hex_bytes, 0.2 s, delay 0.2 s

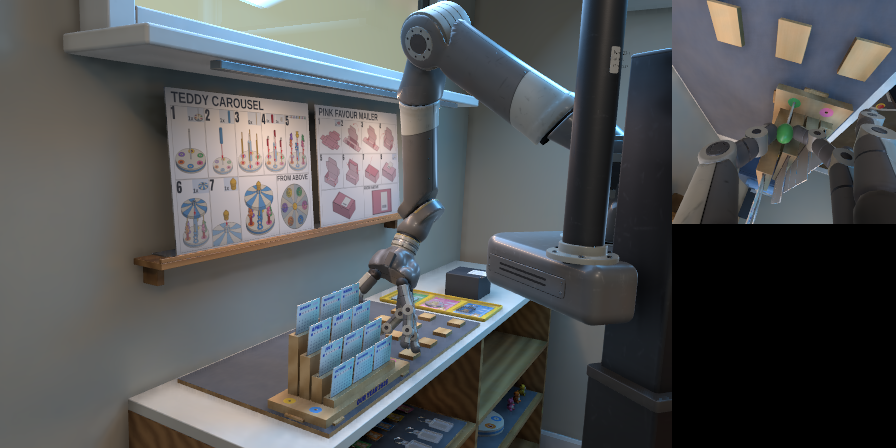R 82 385 1170, -40 86 -32, 86 24 -45, 17, tips 0 -20 175, 30 105 172, 0 20 178, -30 94 176. Base. Camera 478, 0 14 99, 100 -3 0

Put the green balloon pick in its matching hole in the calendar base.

81E80B82F8197E97FBFC5800800800800800800800800800800800800800800800
